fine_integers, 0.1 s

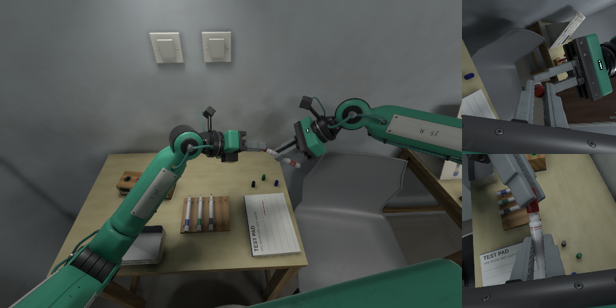R 509 -235 989, 18 68 -71, 96 -26 0, 13. L 523 -179 1016, 9 -93 -34, -56 -33 76, 13. Base. Head -11 46. Camera 134 -18 1416, 68 -14 -72, -20 -98 0
50873,-23512,98911,-20149,-15392,-8358,1303,52292,-17886,101570,18825,-5210,4837,1254,0,0,0,-2007,8003

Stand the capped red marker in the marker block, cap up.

50881,-23535,98905,-20144,-15386,-8361,25,52047,-18741,101061,18825,-5207,4832,0,-10,-7,-5,-2011,8003
